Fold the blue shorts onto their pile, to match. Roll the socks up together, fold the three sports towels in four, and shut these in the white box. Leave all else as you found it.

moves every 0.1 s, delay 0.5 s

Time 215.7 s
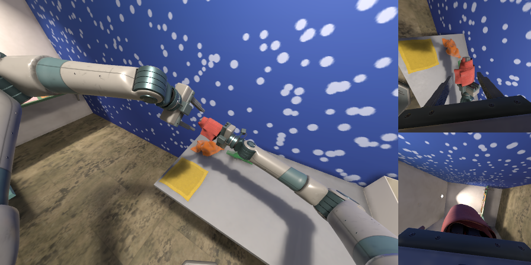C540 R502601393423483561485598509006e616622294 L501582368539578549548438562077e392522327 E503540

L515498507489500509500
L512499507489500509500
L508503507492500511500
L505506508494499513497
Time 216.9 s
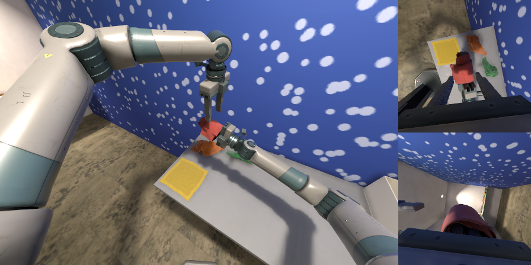C540 R502601393423483561485598509006e616621294 L516584378499599514562490578069e439516337 E503540

L497517500
L496518500
L496519501
L496519501
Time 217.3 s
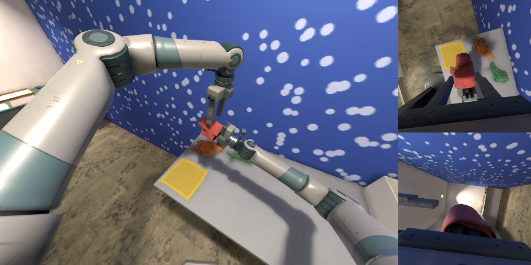C540 R502601393423483561485598509006e615621294 L517591379487599510562500578069e448519338 E503540

L496518501500500500497
L495518500500500500509
L496516501
L496515501
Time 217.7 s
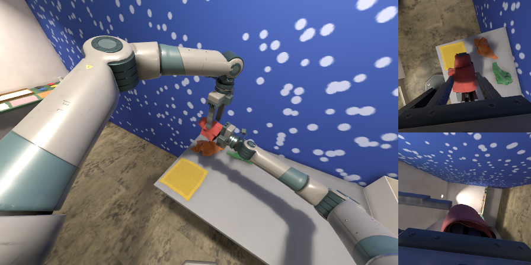C540 R502601393423483561485598509006e616621294 L517598380486599510562501578069e448523339 E503540

L496513500
L497510500
hold
L498502499
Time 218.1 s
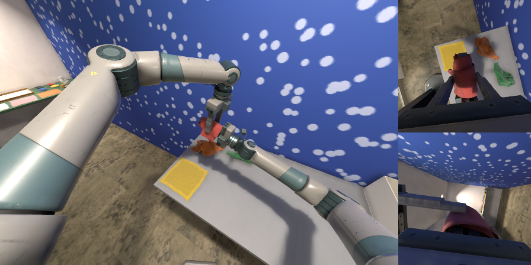C540 R502601393423483561485598509006e615622294 L515605381486599510562501578068e447527340 E503540

hold
hold
hold
hold
